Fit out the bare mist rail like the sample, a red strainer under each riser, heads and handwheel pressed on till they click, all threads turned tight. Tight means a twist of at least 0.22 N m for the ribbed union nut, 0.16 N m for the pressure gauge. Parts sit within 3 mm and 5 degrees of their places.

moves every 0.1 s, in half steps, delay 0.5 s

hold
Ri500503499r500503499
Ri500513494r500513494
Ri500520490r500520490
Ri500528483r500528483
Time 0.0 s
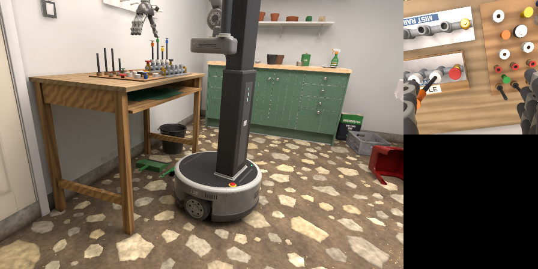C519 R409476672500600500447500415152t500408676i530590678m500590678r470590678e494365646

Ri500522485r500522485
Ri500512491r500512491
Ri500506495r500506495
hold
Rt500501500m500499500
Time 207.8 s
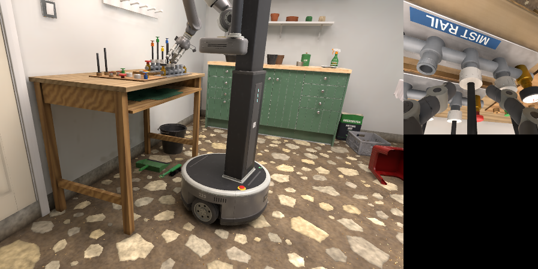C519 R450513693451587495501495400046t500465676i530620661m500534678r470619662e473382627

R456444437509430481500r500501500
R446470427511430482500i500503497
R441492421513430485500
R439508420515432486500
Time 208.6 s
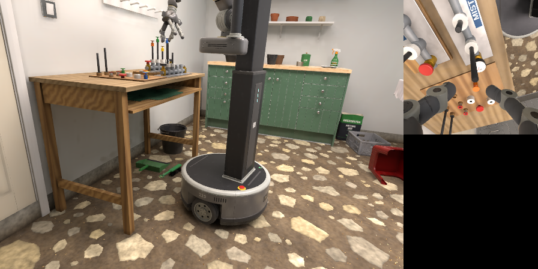C519 R437483672490597478579495439046t500465676i530625657m500534678r470625657e490372611

R427544415514450501500
R425546419510466502500
R425548422506482503500
R424550423
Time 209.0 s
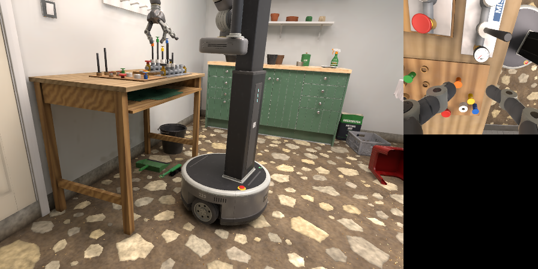C519 R423489655506599491599493486046t500465676i530625657m500534678r470625657e485378601

R422552425
R421554429
R421554432
R418554435
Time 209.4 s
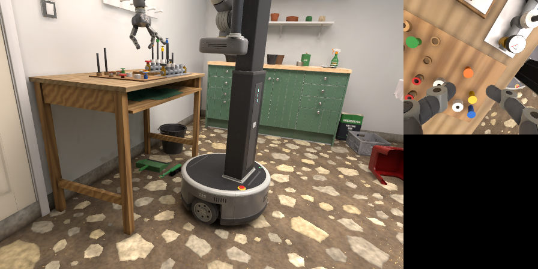C519 R407499637508600501599492514046t500465676i530625657m500534678r470625657e478387590

R417556440
R420556446
R436548461
R458536479
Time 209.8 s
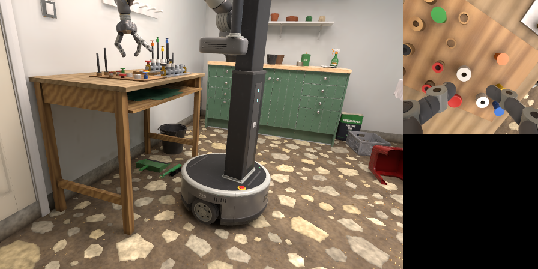C519 R389511620508600502599492514046t500465676i530625657m500534678r470625657e467402584

R478518493
hold
hold
R501498501
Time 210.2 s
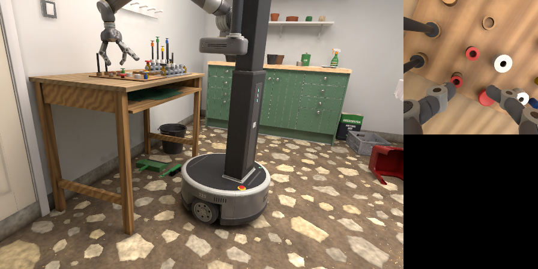C519 R373523608508600502599492514046t500465676i530625657m500534678r470625657e457419583

R500500500t500503500m500498500
R499512501t500503499i500499501m500496499
R500528503t500512497i500495504m500482496r500497502
R501534501t500501500i500500501m500499500r500499500
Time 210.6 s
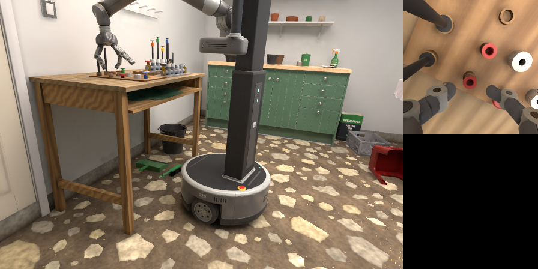C519 R370526607507600501599493514046t500465676i530625657m500534678r470625657e455422584

R501530501t500511497i500497503m500486496r500497502
R500518500500500500500t500497501i500503498m500506502r500502498
R500506500
Rm500509503
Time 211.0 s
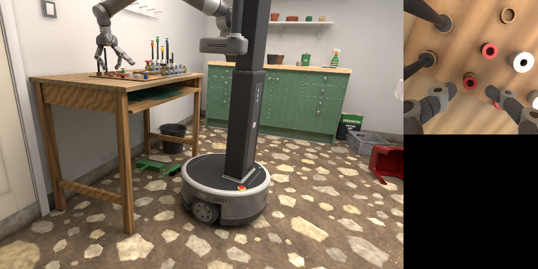C519 R370529607506600501599493513037t500469675i530624658m500528677r470624658e454423584

Rm500504501
Rt500501500m500498500
Rt500504500m500495500r500501500
Rm500495500
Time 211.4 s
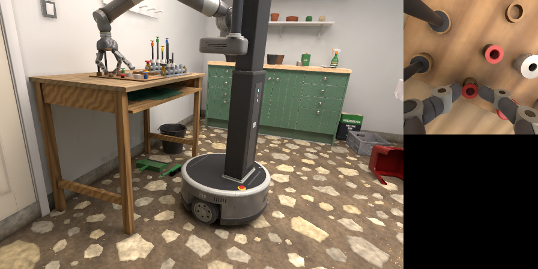C519 R370533607507600501599493513031t500471675i530624658m500526677r470623658e453426584

Rt500504500m500495500
Rt500504500m500495500
Rt500504501m500495500
Rt500504501m500497500
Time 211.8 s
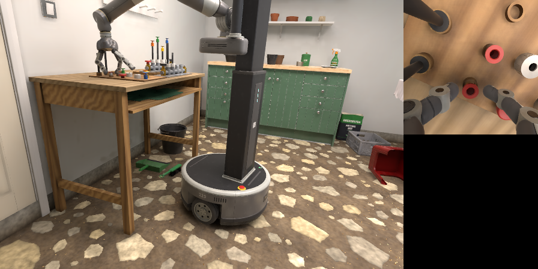C519 R370533607507600501599493513034t500470675i530624658m500528678r470625657e453426584

Rt500502499m500496498r500499501
Rt500504498i500497503m500491497r500496503
Rt500506497i500492506m500488495r500492507
Ri500490508m500489497r500492506
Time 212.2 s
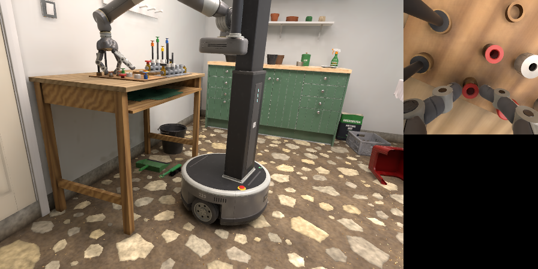C519 R370533607507600501599493513024t500475676i530624658m500522678r470625657e453426584

R501488501t500507498i500492506m500489497r500492506
R501470501i500492506r500492506
R507444505i500492505r500492505
R517420509i500492505r500492505
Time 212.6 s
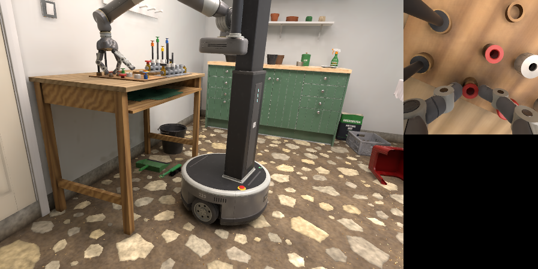C519 R370533607507600501599493513021t500476675i530621661m500520677r470621660e453426584

R536412524i500492505r500492505
R555414542i500492505r500492505
R569422556r500492504
R574434565
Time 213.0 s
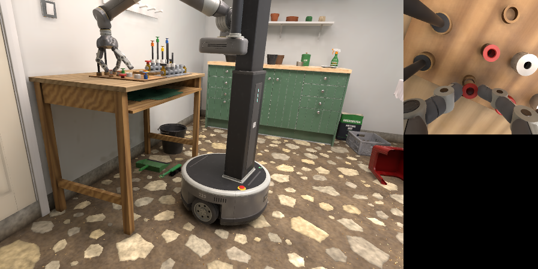C519 R370526607507600501599493513021t500476675i530610668m500520678r470611668e455421584

R578444572
R578450578r500496502
R578454581e543446523
R578456581
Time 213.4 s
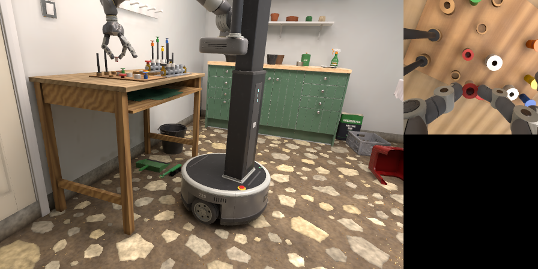C519 R381508616506600501599494513021t500476675i530601674m500520678r470601674e465404585

R577460584
R576462588
R574466589
R574468589
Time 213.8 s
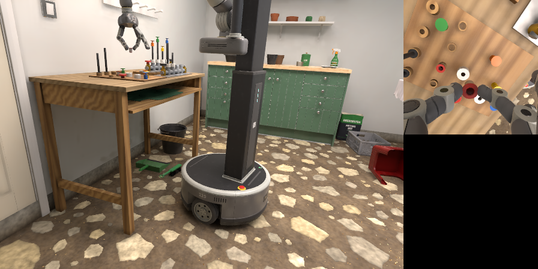C519 R398496632506600501599494513021t500476675i530599675m500520678r470596676e476389590

R573470591
R571472592
R571476595
R570480596
